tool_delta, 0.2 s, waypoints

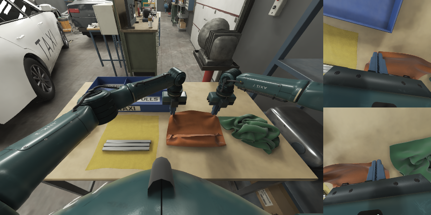R 281 457 421, 0 100 0, 100 0 1, 2. L 58 454 421, 0 100 0, 100 0 1, 2. Base. Head 0 45. Camera 528, 0 71 71, 100 0 0

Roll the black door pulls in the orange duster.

R479500482500500500502 L480500481500499500502
